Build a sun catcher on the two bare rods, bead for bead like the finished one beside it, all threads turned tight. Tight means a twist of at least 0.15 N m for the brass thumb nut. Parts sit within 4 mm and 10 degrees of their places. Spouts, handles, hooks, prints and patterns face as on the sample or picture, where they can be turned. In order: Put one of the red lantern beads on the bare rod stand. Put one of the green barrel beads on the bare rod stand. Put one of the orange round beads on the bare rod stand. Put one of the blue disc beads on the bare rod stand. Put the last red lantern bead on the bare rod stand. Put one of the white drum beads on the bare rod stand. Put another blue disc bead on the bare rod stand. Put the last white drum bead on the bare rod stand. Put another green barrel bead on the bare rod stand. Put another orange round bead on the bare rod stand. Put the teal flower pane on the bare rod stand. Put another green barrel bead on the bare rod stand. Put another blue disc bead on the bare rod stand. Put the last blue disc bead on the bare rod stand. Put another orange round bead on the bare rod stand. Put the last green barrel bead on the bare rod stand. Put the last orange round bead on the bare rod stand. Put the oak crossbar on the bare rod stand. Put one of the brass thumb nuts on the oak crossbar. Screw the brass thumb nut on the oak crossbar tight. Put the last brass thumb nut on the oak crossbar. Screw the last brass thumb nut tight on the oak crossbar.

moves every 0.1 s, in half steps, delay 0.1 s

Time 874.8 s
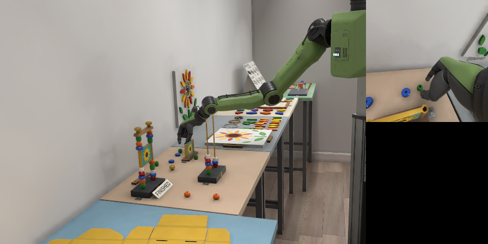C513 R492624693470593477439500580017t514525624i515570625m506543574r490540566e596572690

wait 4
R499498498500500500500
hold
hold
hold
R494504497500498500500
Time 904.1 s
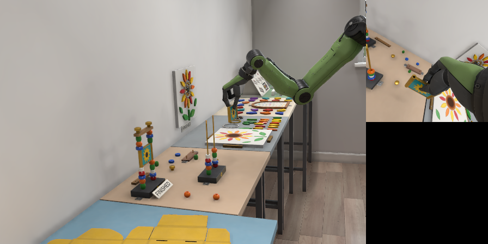C513 R545578649500600499410501543000t515538624i523553626m506554625r490543556e622569669

B500500579
B500500573
B500500568
B500500561
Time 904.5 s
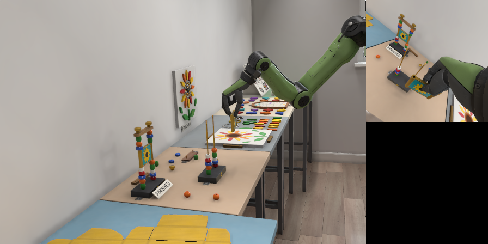C513 R543578613500600499403501523000t515538624i523553626m506554625r490543556e614569649

R501498502 B500500553
B500500544
B500500535
B500500526
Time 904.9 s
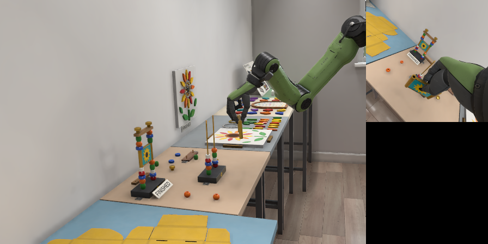C513 R546577589500600499400500509000t515538624i523553626m506554625r490543556e611569635

B500500516
R501498502
hold
hold
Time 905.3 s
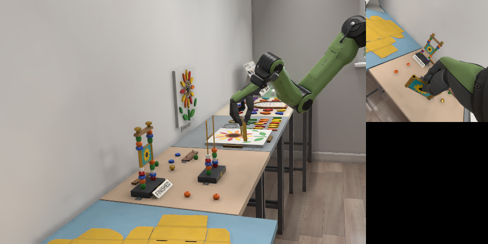C513 R547577586500600499400500507000t515538624i523553626m506554625r490543556e611569633

hold
hold
R498496501
R488484511502506499500
R475468525503514496500
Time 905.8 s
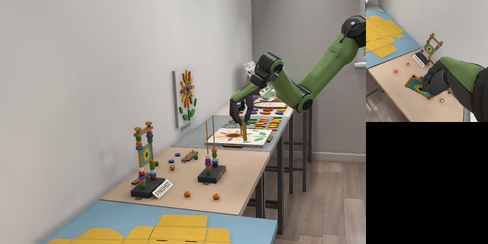C513 R546577586500600499400500507000t515538624i523553626m506554625r490543556e610568633

R460450539505522493500
R448440550504526491500
R442436556503526496500
R438436558501522502500
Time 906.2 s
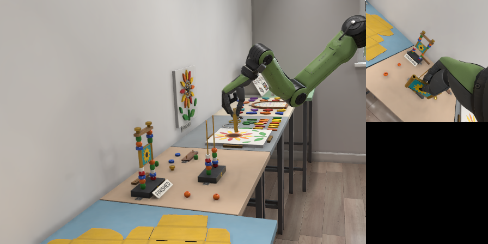C513 R536566596505600501403505525000t515538624i523553626m506554625r490543556e601558632

R437440559499518507500
R436448554498516513500
R444472548498514513500
R457496538497512511500
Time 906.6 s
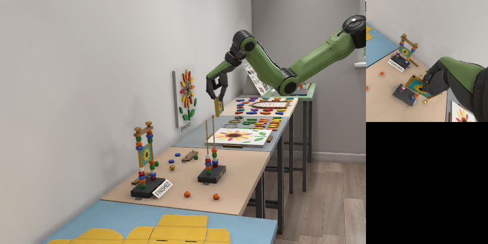C513 R524556605500600500406500535000t515538624i523553626m506554625r490543556e595549635

R476516523499508507500
R493524508
R501516502
hold
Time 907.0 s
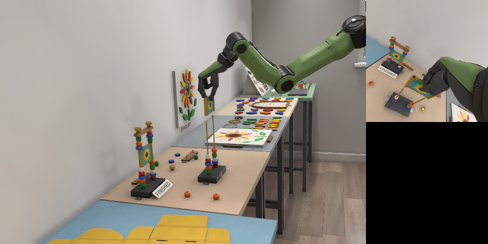C513 R519559609496600500408497540000t515538624i523553626m506554625r490543556e596550638

R502498499
hold
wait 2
R499504498
R498510497
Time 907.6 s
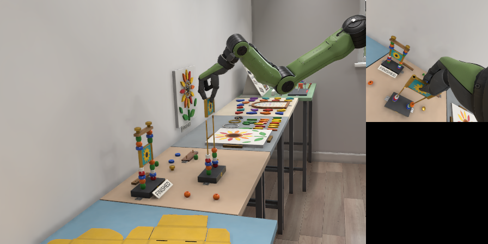C513 R519560609496600499408496540000t515538624i523553626m506554625r490543556e596550638

R498514497
R499512498500500500500
R500512500
R502512499
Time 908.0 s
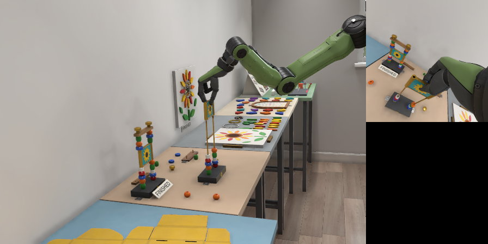C513 R519563609496600499408497540000t515538624i523553626m506554625r490543556e596551638

R502512499
R500512500
R500512500
R502512499t501519493i498488495m500491495
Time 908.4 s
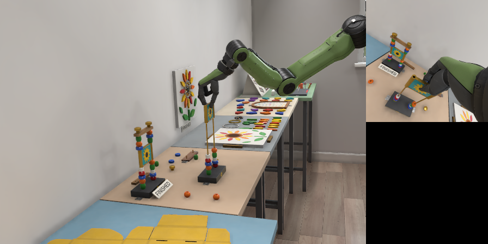C513 R519566609496600500408497540000t515538624i523553626m506554625r490543556e597552638

R502512499
R502512499
hold
hold
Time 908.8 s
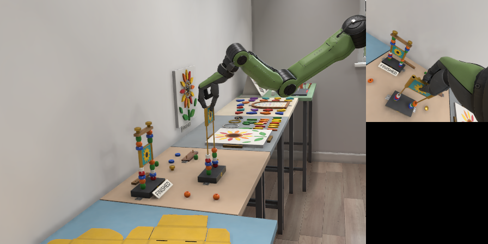C513 R519568609496600500408497540000t514538624i524553626m507554625r490543556e598554639

hold
R500512500499502498500
R500528500497504499500
R500548500
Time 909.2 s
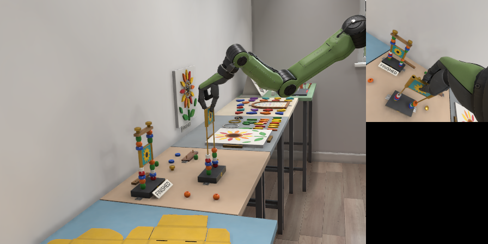C513 R519570609497600499409497541000t514538625i524553626m507554625r490543556e598554639

R500558500
R500564500
R501564502498500501500
R503564501497500502500
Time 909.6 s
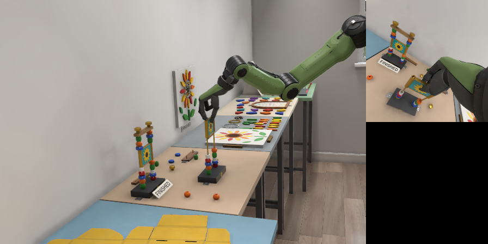C513 R519584609497600498409498542000t514538625i524552626m507554625r490543556e602559640

R503560501
R501550502497500502500t503519493i497490496
R500536500
R502520499
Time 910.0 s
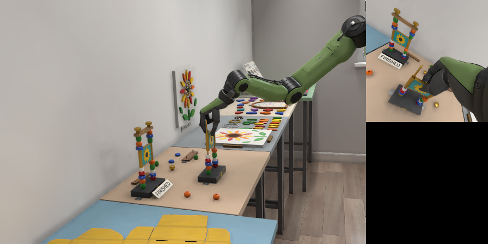C513 R519595609495600496409497542000t515538625i524553626m507554625r490543556e605562642

hold
hold
hold
hold
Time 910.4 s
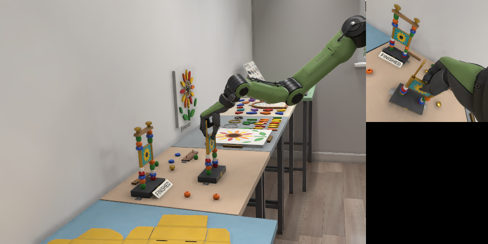C513 R519596609495600496409497542000t515538625i524553626m507554625r490543556e605563642

R500498500t501513496i498493497m499494497
Rt500503499i500498499m500499499
R500496500t500499500i500501500m500501500
R500494500t500498500i500502500m500502500
R500484500500502500500t500497500i500503500m500503500
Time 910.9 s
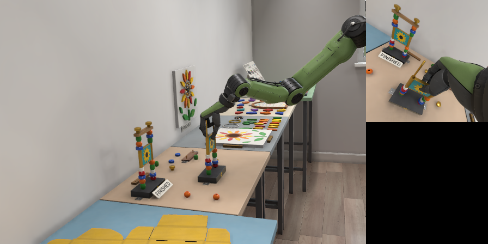C513 R519595609495600496409497542005t515535625i524555626m506556625r490543556e605563642

R500472500500504500500t500495500i500507500m500505500r500500501
R498456497t500488500i500514500m500513500r500499505
R498444492499502498500t500491499r500497506
R503434489500502500500r500498507
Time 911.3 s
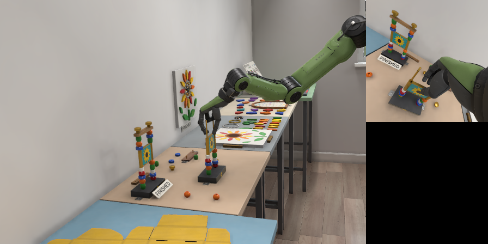C513 R519587609495600496410498544026t515526625i524567626m507567625r490541560e602560641

R517436486498502501500r500499505
R544458480493506508500
R568484471486508515500r500500502
R579514458478506517500
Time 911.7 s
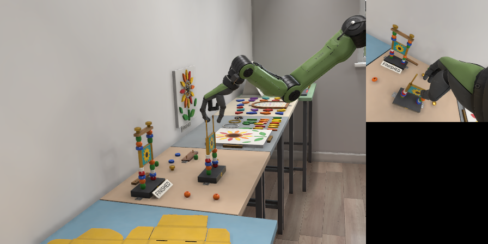C513 R528578604488599489412494547029t515525624i524569626m507569625r490540565e604562643

R574530447470502517500
R566540442468500513500
R561538445467498511500
R551532453469498510500
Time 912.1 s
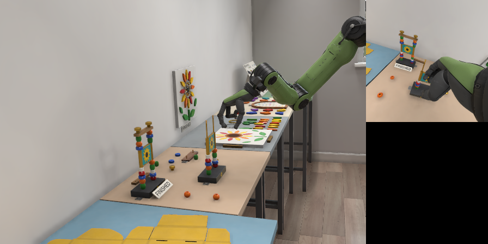C513 R540584593479593471413496549030t515525624i524569626m506569625r490540566e615572648

R543526462474498508500
R530518472481498504500
R520512479488498502500
R509506488
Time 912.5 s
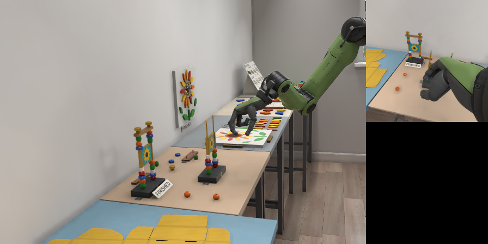C513 R547588587476587456412500547030t515524624i524569626m506569625r490540566e621576651

hold
R502502499500500500500
hold
R500500500
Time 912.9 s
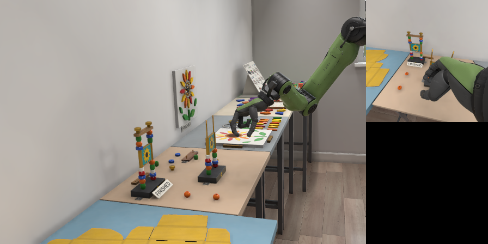C513 R547588587476587456412500547030t515525624i524569626m506569625r490540566e622577651

B500500496
B500500487
B500500476
B500500466
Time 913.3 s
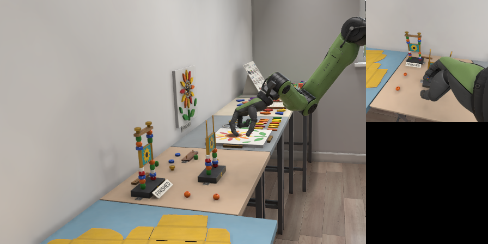C513 R546588592475587457413500550030t515524624i524569626m506569625r490540566e623577654

R501500502 B500500458
R501500502 B500500449
B500500441
R501500502 B500500434
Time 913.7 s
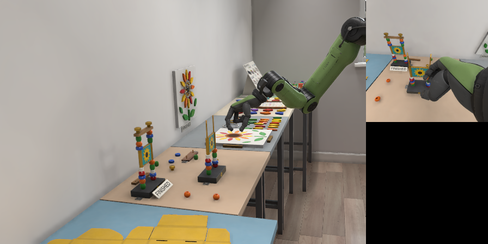C513 R543588615469587461421500562030t515524624i524569626m506569625r490540566e628577666

B500500428
B500500423
B500500420
B500500417
